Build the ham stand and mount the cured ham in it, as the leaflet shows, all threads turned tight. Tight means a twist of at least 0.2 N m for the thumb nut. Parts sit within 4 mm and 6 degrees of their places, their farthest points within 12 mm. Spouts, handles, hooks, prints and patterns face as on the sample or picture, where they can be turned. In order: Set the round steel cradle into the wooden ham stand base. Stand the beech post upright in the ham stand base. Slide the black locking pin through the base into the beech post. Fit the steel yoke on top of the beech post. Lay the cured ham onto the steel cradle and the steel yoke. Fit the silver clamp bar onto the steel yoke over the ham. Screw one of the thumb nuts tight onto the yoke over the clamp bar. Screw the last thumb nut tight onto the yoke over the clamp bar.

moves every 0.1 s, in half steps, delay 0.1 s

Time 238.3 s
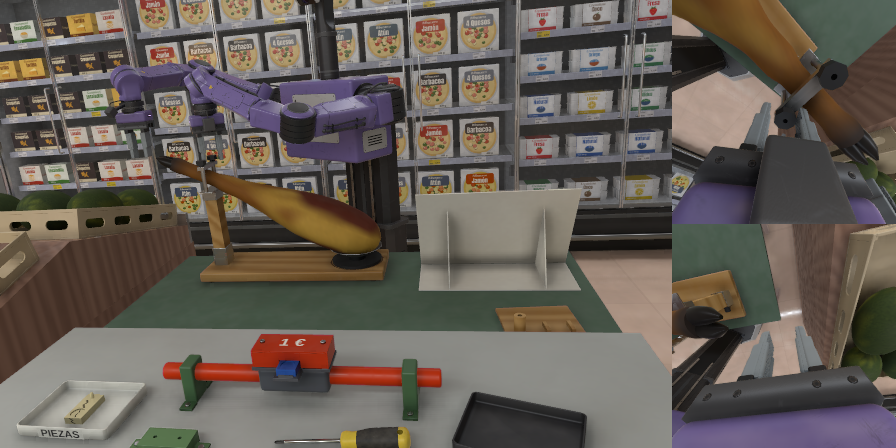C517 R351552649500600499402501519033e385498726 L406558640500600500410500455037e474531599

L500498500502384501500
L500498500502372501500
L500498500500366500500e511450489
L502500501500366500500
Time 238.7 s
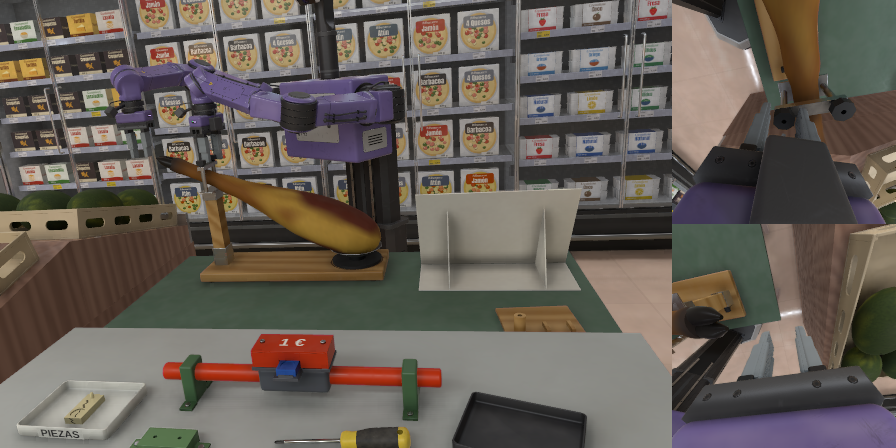C517 R351552649500600499402501519033e385498726 L406558639500600500465500406037e476523597

L502500501500366500500
L501500498500366500500e512448498
L500498500500368500500
L500500500500366500500e508452508
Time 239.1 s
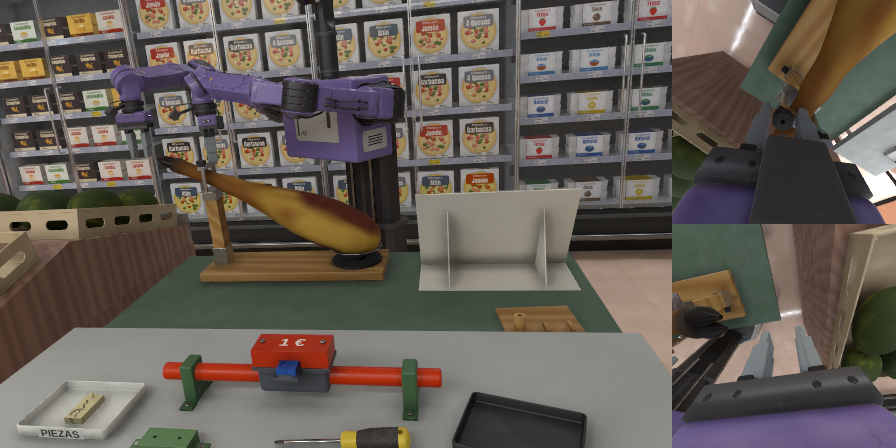C517 R351552649500600499402501519033e385498726 L406558639500600500546500411037e478514597

L500498500500366500500
L500500500500366500500e511452511
L500498500500368500500
L502500501500368500500e510454517
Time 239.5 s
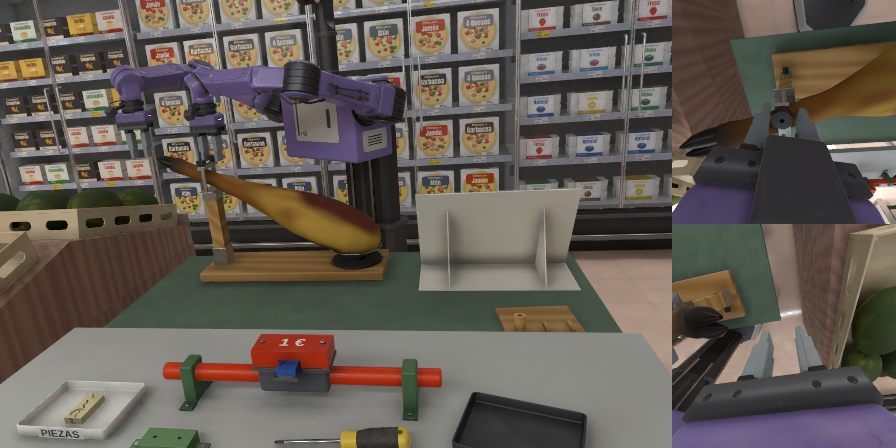C517 R351552649500600499402501519033e385498726 L406558640500600500597500474037e479505599

L500498500500366500500
L502500501500366500500e510454522
L500498500500366500500
L500500500500366500500e510456528
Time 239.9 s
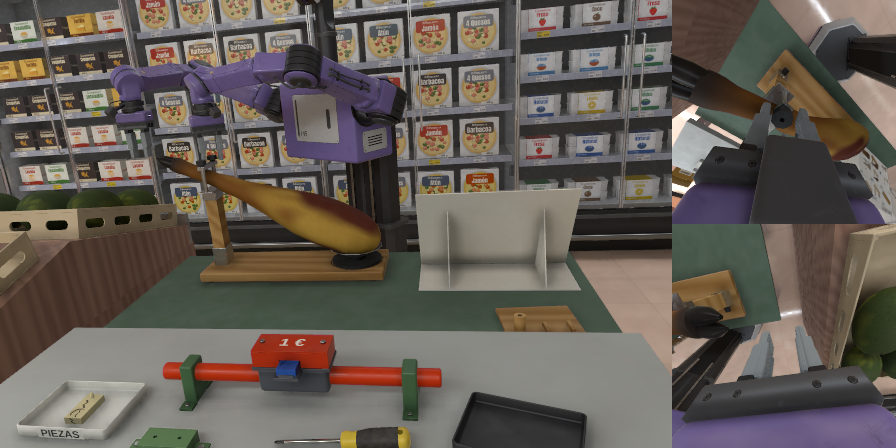C517 R351552649500600499402501519033e385498726 L406558640500600500584500554037e481496603

L500500500500366500500
L500500500500366500500e509460534
L501498498500366500500
L503498499500366500500
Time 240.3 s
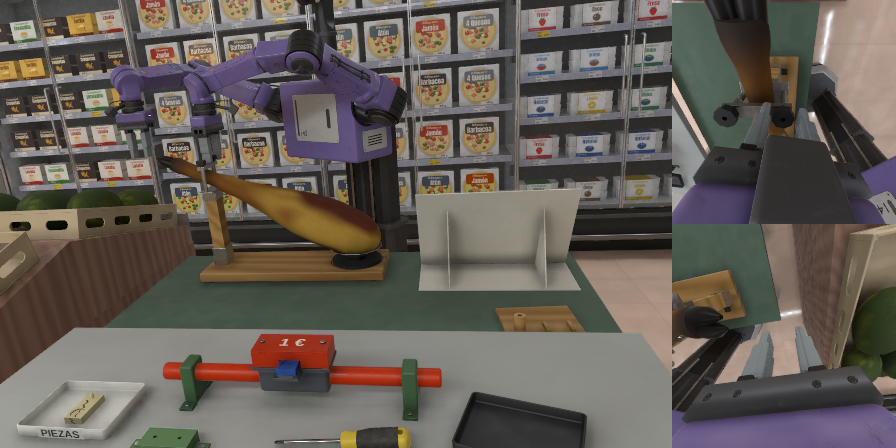C517 R351552649500600499402501519033e385498726 L406558640500600500516500599037e483488610

L502498501500368500500e510464543
L502500501500368500500
L500500500500370500500
L499500497500384500500e506478537
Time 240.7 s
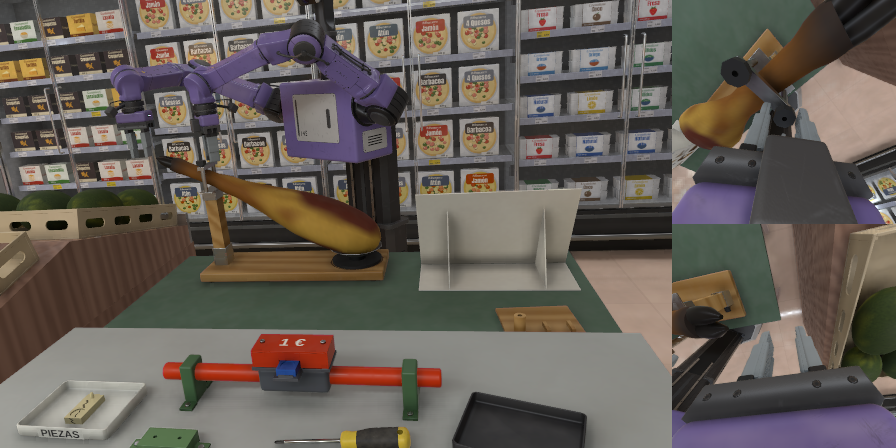C517 R351552649500600499402501519033e385498726 L406558640500600500438500578037e484482618

L500500500500408500500e502492516
L500498500500444500500
hold
hold
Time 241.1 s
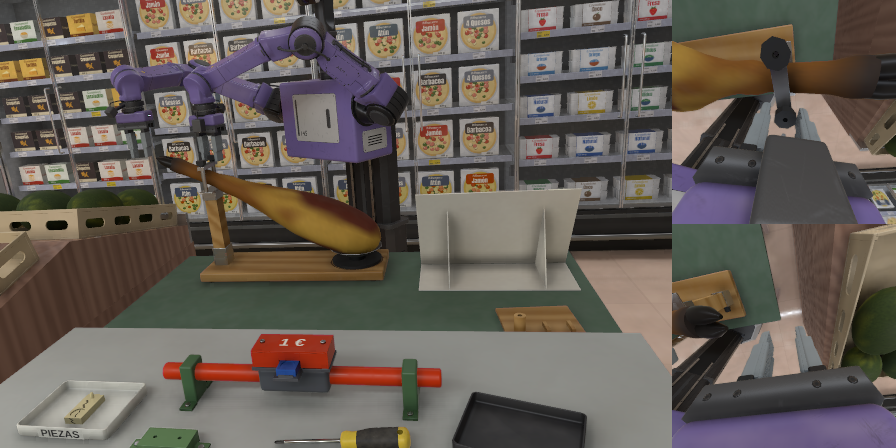C517 R351552649500600499402501519033e385498726 L406558640500600500411500546037e485481620

L500500500500500500483
hold
L502502501500500500500
hold
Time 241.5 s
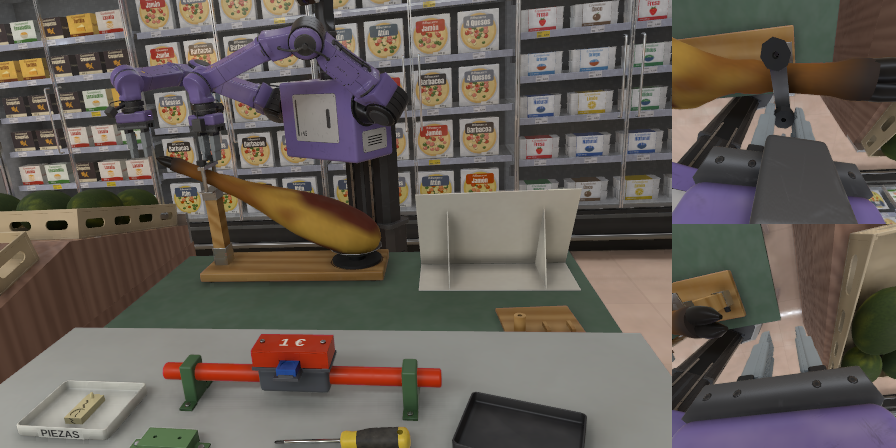C517 R351552649500600499402501519033e385498726 L406558639500600500411500545027e484480621

L503502499500504500500
L502502501500528500490
L502502501500556500500e497514471
L502502501500592500500
L503502499502616501500
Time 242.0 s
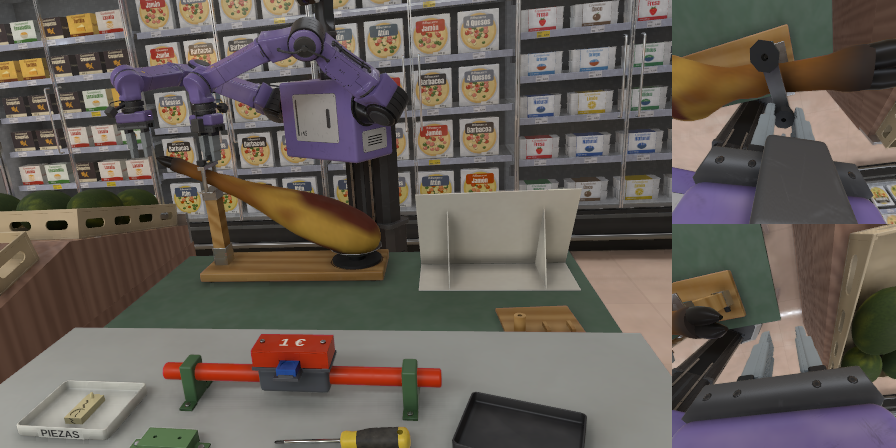C517 R351552649500600499402501519033e385498726 L406558640500600500422500563026e484481619

L501502498502630501500e492534451
L501502498502634501500
L501502498500636500500e492542453
L501502498500636500500
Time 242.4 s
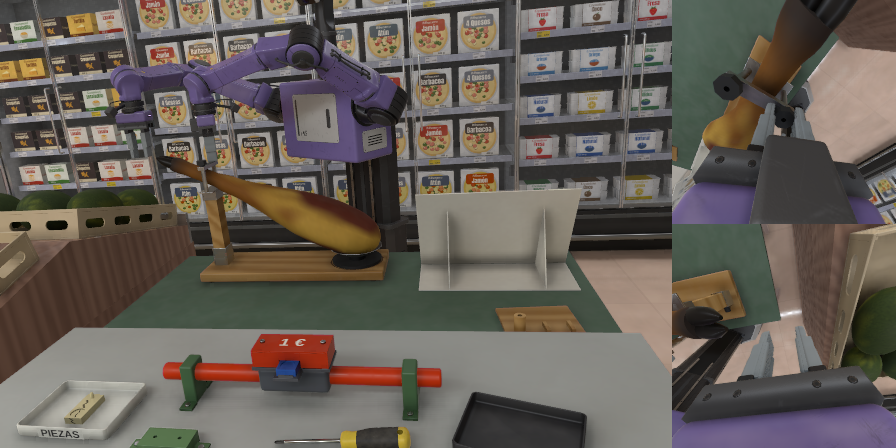C517 R351552649500600499402501519033e385498726 L406558640501600500489500599026e483487611

L501502498500636500500e491546459
L501502498501636503500
L501502498501636503500e491550464
L500502500501636503500
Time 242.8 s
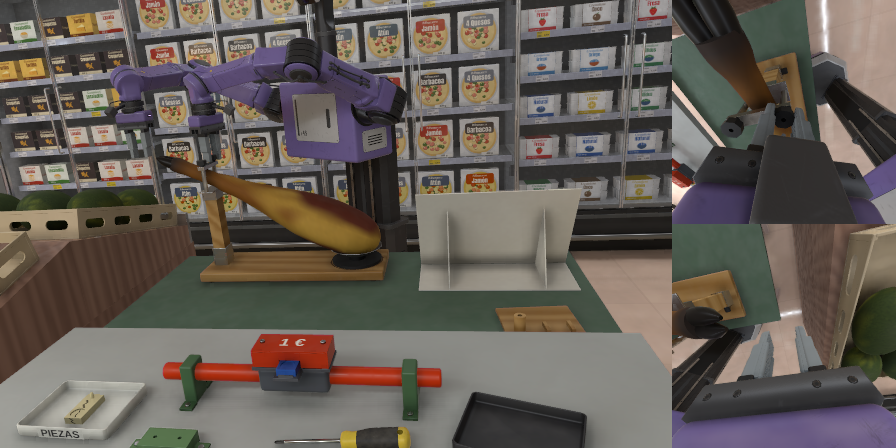C517 R351552649500600499402501519033e385498727 L406558639501600500566499575026e481494604

L500502500499636502500e489554474
L500502500501636503500
L500502500501636503500e492554477
L500502500501636503500
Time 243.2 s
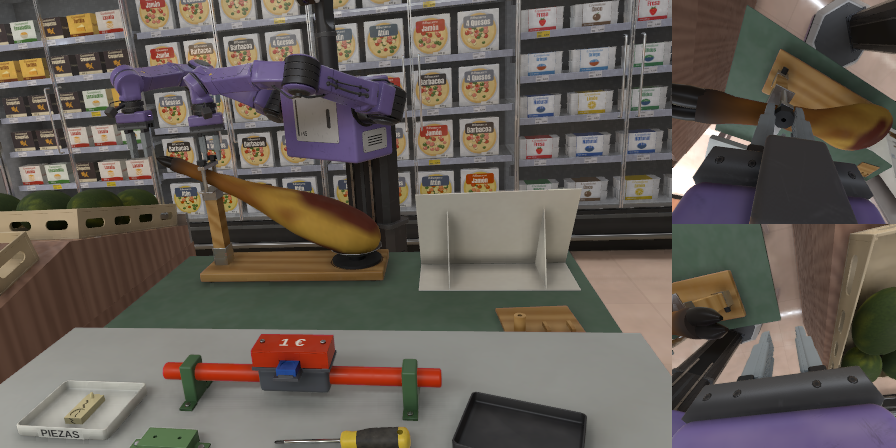C517 R351552649500600499402501519033e385498726 L406558639501600500600499490026e479505599

L500502500501636503500e493558482
L500502500502636501500
L500502500502636501500e491558490
L500502500502636501500
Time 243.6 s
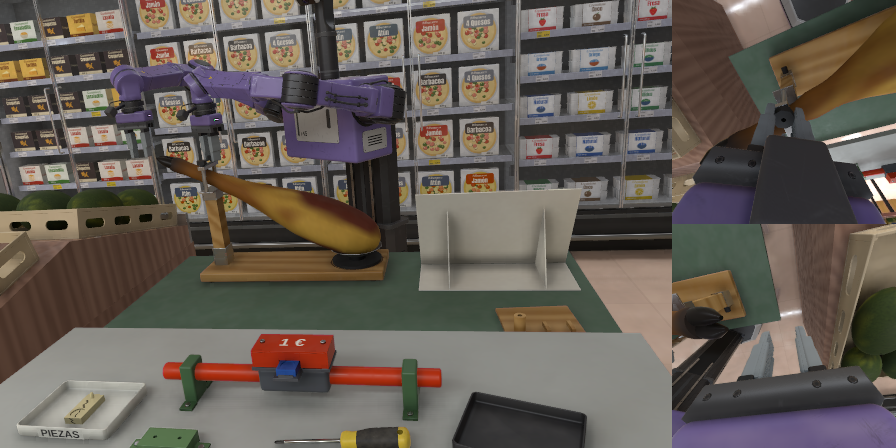C517 R351552649500600499402501519033e385498726 L406558639501600499560499420026e477514597

L502502501502636501500e490558498
L502502501502636501500
L502502501502636501500e492564503
L502502501502636501500
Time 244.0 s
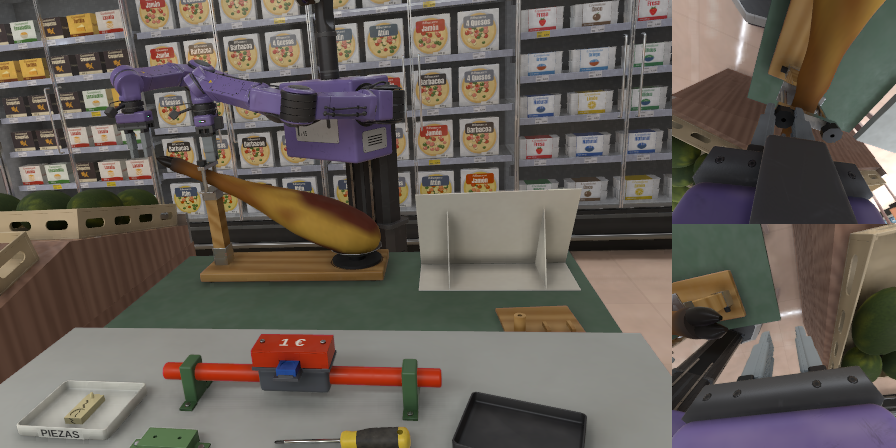C517 R351552649500600499402501519033e385498726 L406558640500600499481499402026e475523598

L500502500502636501500e493544506
L501502498502632501500
L501502498502616501500
L501502498502592501500
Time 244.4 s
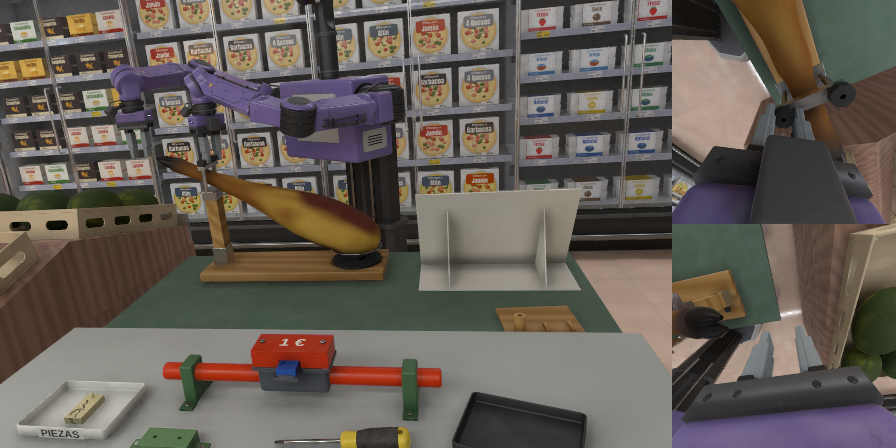C517 R351552649500600499402501519033e385498726 L406558640500600499416500446026e474530599

L500502500502556501500
L500502500502526501500
hold
hold
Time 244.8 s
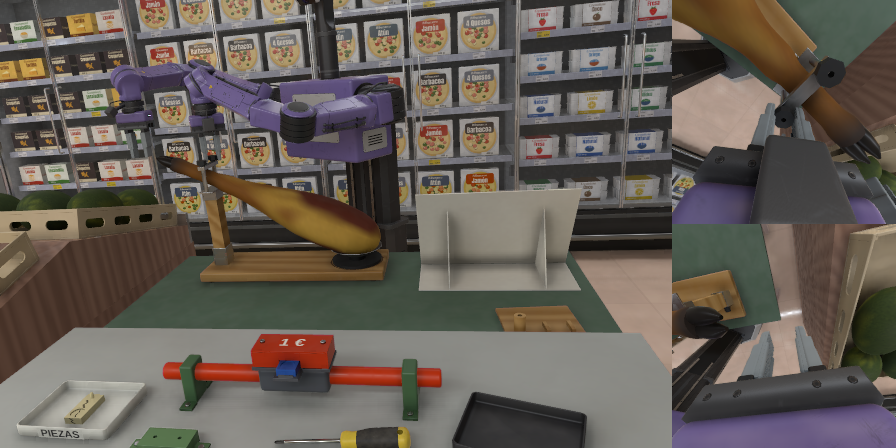C517 R351552649500600499402501519033e385498726 L406558640500600500405500468026e474532600

hold
L501502498502500501511
hold
hold
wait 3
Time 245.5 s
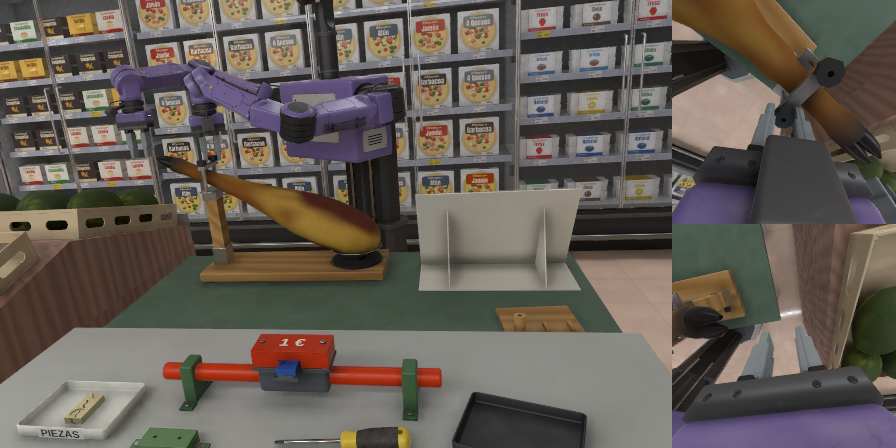C517 R351552649500600499402501519033e385498726 L406558639500600500405500468029e474532600

L502500501
hold
L502498501500486500500
L500500500500460500500e502490496
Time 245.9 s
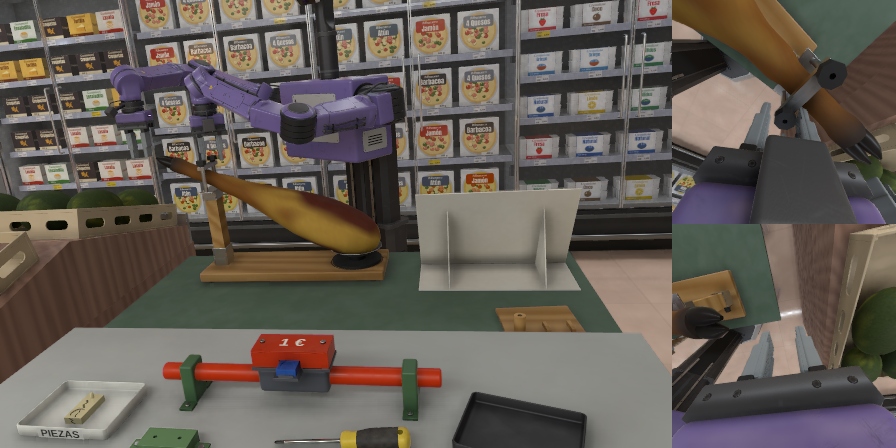C517 R351552649500600499402501519033e385498726 L406559640500600500406500466037e474533599

L500500500500426500500
L500500500500396500500e507466490
L501498498500376500500
L501498498500368500500e508450491
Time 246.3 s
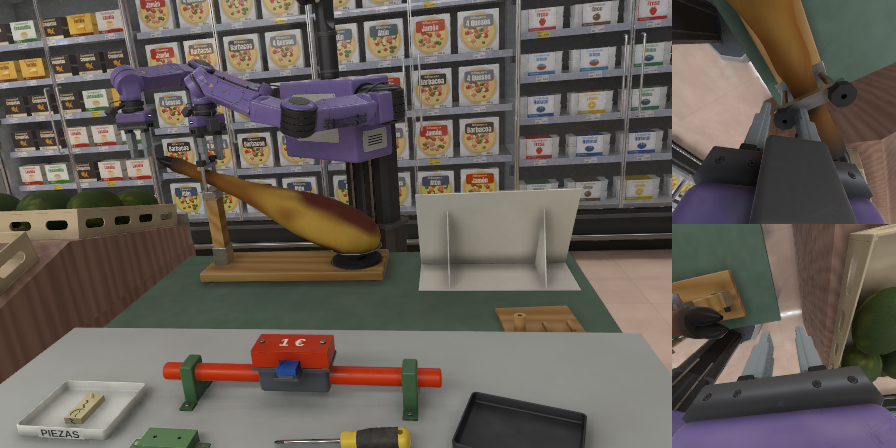C517 R351552649500600499402501519033e385498726 L406559640500600500431500428037e475529598

L500498500500366500500
L500500500500366500500e508452497
L500500500500366500500
L500500500500366500500
